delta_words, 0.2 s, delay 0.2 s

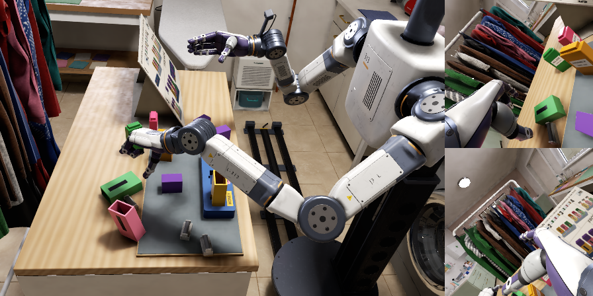R -6 457 1012, -64 13 -76, -77 -9 63, 96, tips 15 -12 123, 21 106 124, 4 106 125, -13 107 122, -28 104 102. L -172 653 733, -46 88 -7, 74 34 -58, 52, tips 14 -1 125, 15 -92 126, 6 -43 74, -10 -40 66, -21 -39 60. Base. Camera 796, 5 62 78, 100 -9 0

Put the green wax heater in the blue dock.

R right 0 tipaway 0 L left 53 down 43 away 7 tipnear 15 cw 6 tipright 5 close 1t500500500i500500500m500500500r500500500l500500500
